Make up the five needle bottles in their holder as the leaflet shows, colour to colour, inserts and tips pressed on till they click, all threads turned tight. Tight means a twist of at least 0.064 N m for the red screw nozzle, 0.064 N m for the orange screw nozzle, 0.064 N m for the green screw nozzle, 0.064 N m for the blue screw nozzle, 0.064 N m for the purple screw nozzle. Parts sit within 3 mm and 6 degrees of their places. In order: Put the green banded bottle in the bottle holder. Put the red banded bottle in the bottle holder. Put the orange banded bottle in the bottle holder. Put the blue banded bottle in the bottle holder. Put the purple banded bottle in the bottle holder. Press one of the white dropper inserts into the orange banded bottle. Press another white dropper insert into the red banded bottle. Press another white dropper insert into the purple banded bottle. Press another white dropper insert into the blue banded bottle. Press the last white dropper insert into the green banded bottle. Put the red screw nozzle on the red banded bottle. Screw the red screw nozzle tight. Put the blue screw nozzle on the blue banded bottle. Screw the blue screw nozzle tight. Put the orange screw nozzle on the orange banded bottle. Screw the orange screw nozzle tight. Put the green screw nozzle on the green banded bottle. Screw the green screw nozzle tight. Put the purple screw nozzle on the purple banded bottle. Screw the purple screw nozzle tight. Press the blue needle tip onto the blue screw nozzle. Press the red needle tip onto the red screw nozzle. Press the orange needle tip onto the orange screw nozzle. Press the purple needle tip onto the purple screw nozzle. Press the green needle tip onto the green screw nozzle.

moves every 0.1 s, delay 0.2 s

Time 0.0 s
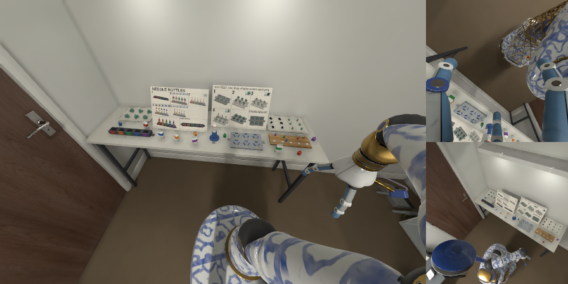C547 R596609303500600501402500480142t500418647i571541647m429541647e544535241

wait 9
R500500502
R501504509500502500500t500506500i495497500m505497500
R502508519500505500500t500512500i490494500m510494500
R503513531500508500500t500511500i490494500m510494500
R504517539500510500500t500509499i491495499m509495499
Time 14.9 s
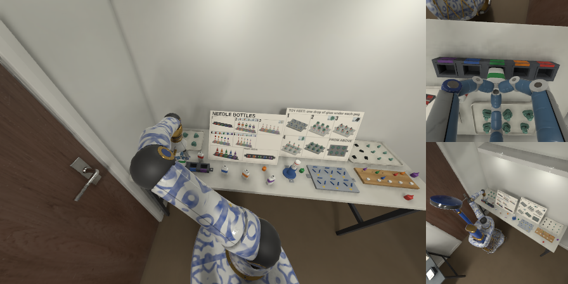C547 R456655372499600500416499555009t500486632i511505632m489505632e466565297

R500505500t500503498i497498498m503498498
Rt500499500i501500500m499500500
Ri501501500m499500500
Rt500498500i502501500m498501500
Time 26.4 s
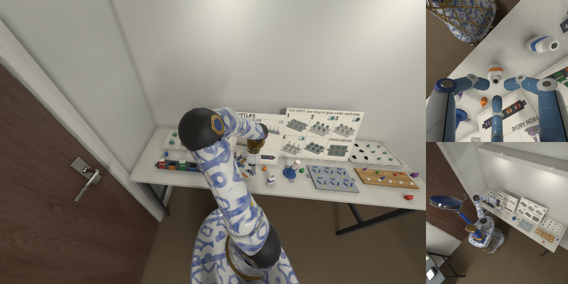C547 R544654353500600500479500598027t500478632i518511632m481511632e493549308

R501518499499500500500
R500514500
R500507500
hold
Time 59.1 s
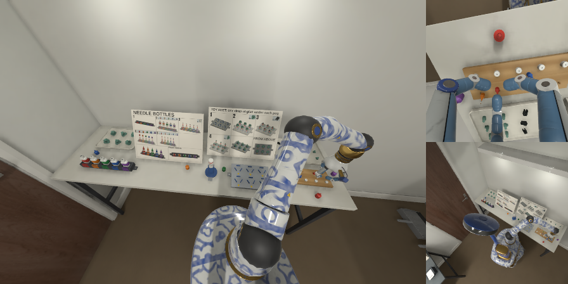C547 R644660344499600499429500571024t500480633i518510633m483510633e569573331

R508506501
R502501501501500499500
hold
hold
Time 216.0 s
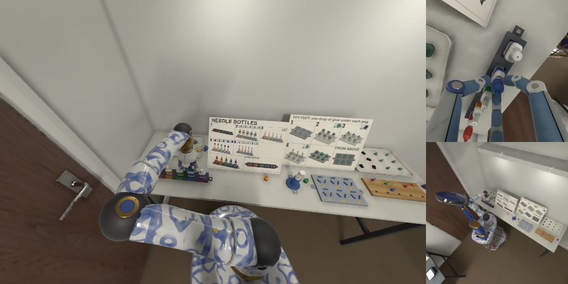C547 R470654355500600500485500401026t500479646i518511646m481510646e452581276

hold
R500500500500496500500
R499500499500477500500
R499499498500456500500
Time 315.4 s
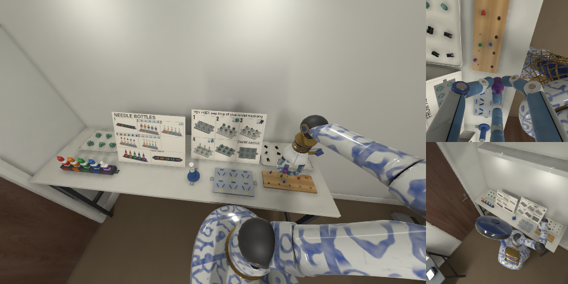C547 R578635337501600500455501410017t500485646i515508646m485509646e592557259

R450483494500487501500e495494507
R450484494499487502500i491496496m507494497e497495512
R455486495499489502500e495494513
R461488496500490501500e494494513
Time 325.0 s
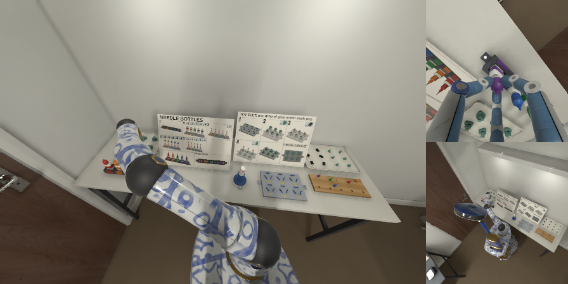C547 R414652360499600500400499495017t500484646i515507646m485508646e461574296

R499502500500558499500
R499502499500558499500
R500502500500558499500e494509495
R499502500500559499500
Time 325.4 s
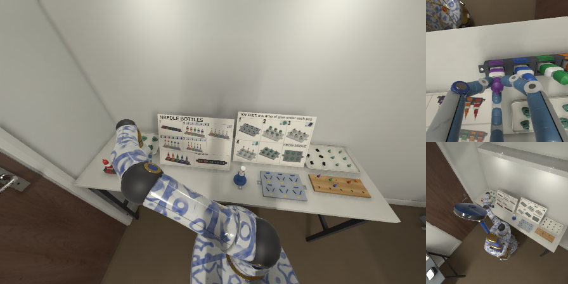C547 R413652360500600500433499574017t500484646i515507646m485508646e458577293

R499502500500558499500e494511496
R500502501500558500500
R499502500500558500500
R499502500500558499500e494511497
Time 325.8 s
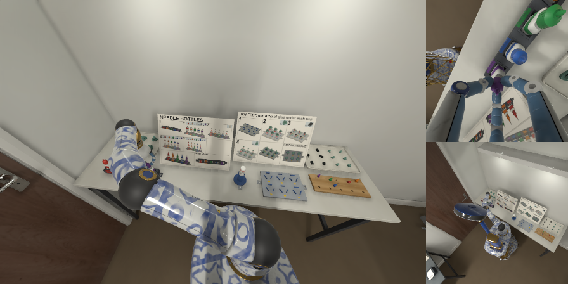C547 R413652359500600500516500599017t500484646i515507646m485508646e455581291

R499502501500558499500
R500503500500558499500
R501502500500558499500e495510497
R500502501500558499500
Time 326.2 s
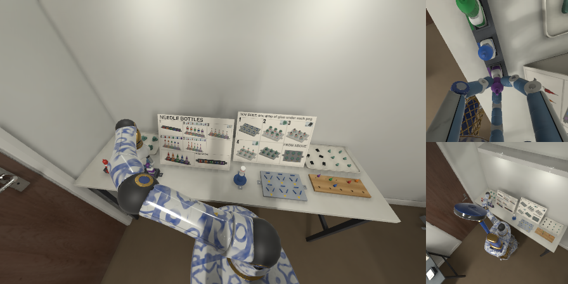C547 R413652360500600500587500550017t500484646i515508646m485508646e453584290

R499503501500558499500
R500502500500558499500e497508498
R500502500500558499500
R500503500500554499500t500505498i494498498m505495497e497509498
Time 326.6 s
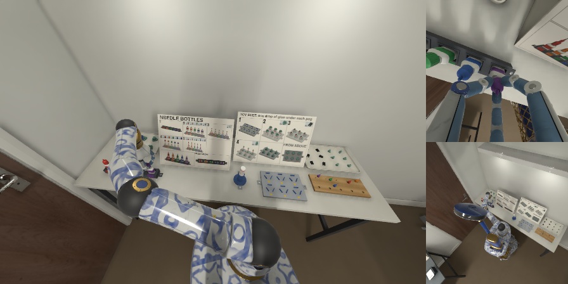C547 R413652360500600500589500454017t500484646i515508646m485508646e452589289

R501502500500534499500t500502499i498499499m502498499
R500502500500512500500t500499500i501500500m499500500
Rt500498500i501500500m499501500
Rt500498500i501501500m498501500
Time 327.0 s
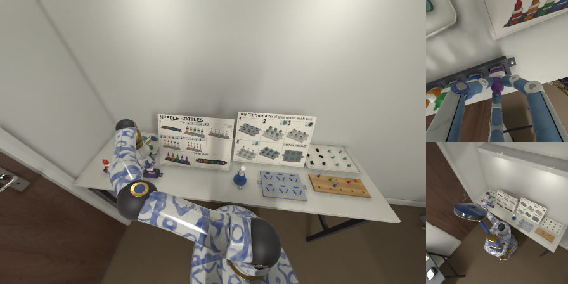C547 R413652360500600500555500416018t500484646i515508646m485509646e451590288

Rt500497500i502501500m498501500
Rt500497500i503502500m498501500
Rt500497500i502501500
Rt500498500i501501500
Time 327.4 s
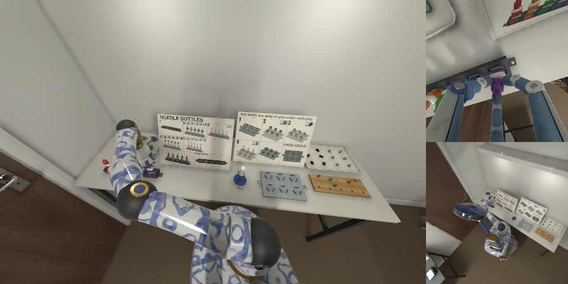C547 R413653360499600500554500416023t500481646i517509646m483510646e451591288

hold
Rt500499500i500501500
Rm499501500
hold
R501500500500496500500
R501500499500477500500
R500499499500456500500
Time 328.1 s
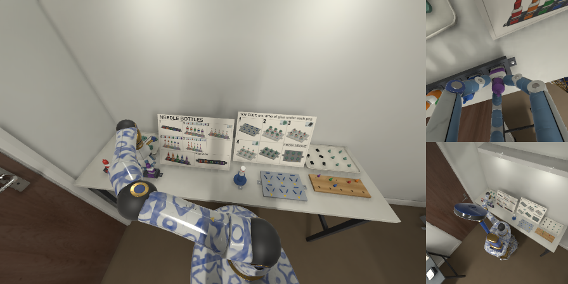C547 R413653360500600500555500416027t500478646i519511646m481511646e451591288

R500499499500447501500e502494500
R501500500500446501500
R501500500500446501500
R500499500500446501500e502494503
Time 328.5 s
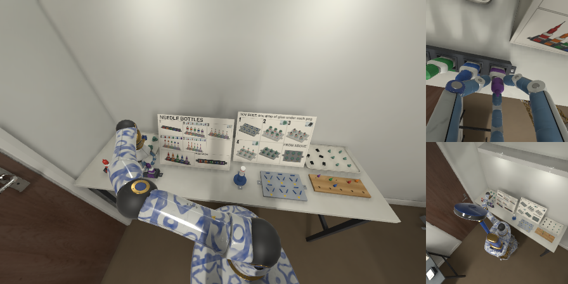C547 R413653359500600500595500467028t500478646i519511646m481511646e452588288

R500499500500446501500
R500499500500446501500
R500499500500446501500e503494503
R500500500500446501500
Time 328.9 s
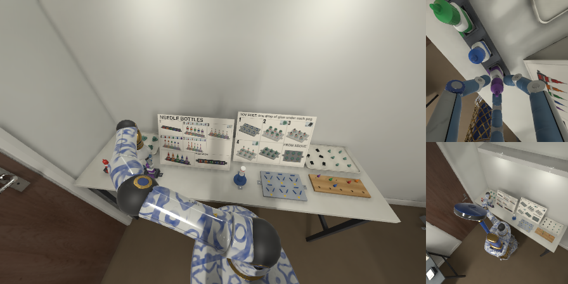C547 R413653359500600500588500548028t500478646i519511646m481511646e453585289

R500499500500446501500
R501499500500446501500e503494504
R500499500500446501500
R500500500500446500500
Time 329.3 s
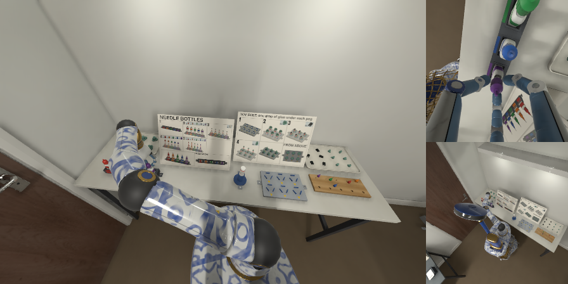C547 R413653360499600500522500597028t500478646i519511646m481511646e455582291

R501500501500446500500
R500499500500446501500e504494504
R500499499500446501500
R500499500500446501500
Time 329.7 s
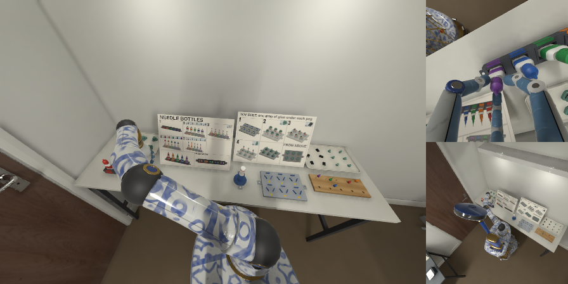C547 R413653360500600500434500575028t500478646i519511646m481511646e457578293

R501499501500446501500e504494506
R500500500500446501500
R500500499500446501500
R501499500500446501500
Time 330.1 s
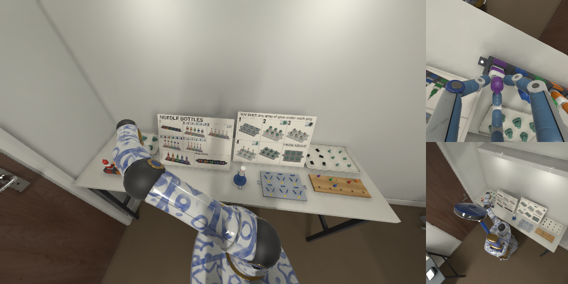C547 R413653360499600500401499512028t500478646i519511646m481511646e459576295

R500499500500446501500e505496506
R500500500500446500500
R500499500500446500500
R501499500500446501500
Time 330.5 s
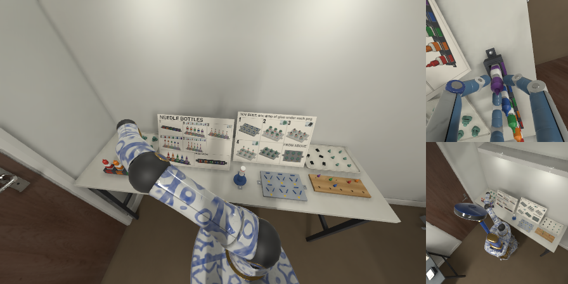C547 R413653360500600500425500434028t500478646i519511646m481511646e462573298

R501499500500446502500e506494506
R500499500500446501500
R500499500500446501500
R500500500500450501500t500503500i499499500m501499500
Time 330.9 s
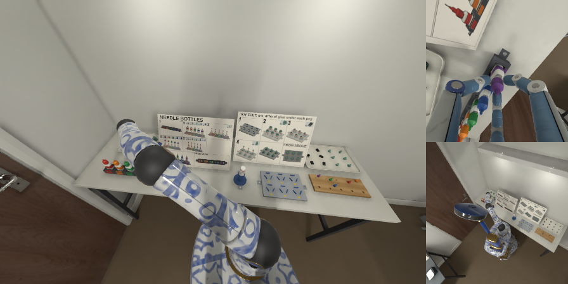C547 R414653360500600500499500400028t500478646i519511646m481511646e465571301

R500500500500469501500t500505500i497498500m503498500
hold
R501499500500499500500t500505500i496498500m503498500
R501500500500500500500t500505500i496498500m503498500
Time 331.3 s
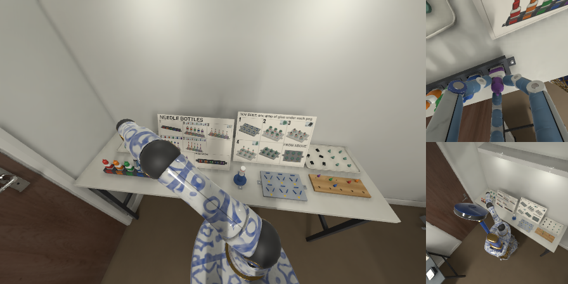C547 R413653360500600500555500416023t500482647i517510646m482510646e468569304

R500500500t500503500m504498500
Rt500502499i498499499m502499499
Rt500505497i494496496m506496496
Rt500507496i492495495m508495495
Rt500506497m507496496
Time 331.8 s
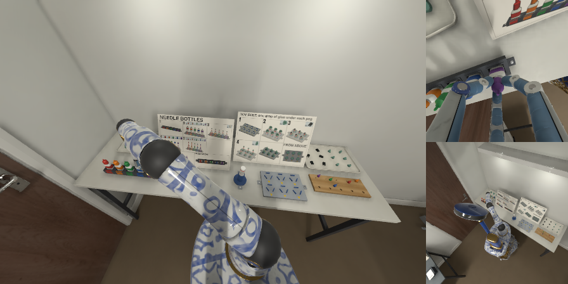C547 R413653360500600500555500416018t500485647i515509646m484509646e468569304

hold
Ri493496497
hold
R500499500500504500500
R500500500500523500500
R500500500500544499500
R500500499500553499500
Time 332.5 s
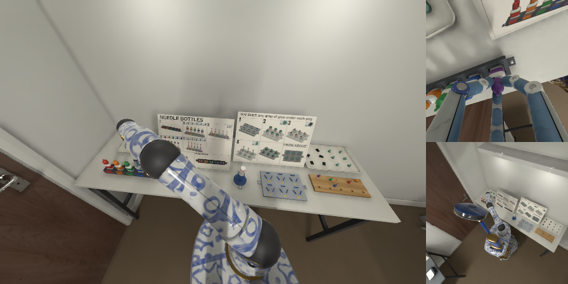C547 R413653360500600500553500415017t500485646i515508646m485509646e468569304

R500501499500554499500e492505491
R500501499500555499500
R500500500500555499500
R500500500500554499500e492506493
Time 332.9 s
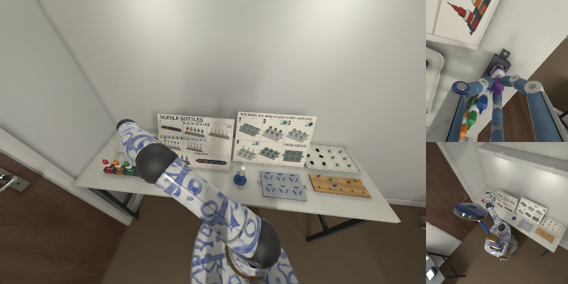C547 R413653360500600500470500405017t500485646i515508646m485509646e464571300

R500501500500554499500
R500501500500555499500
R500500500500555499500e493507494
R500501500500555499500
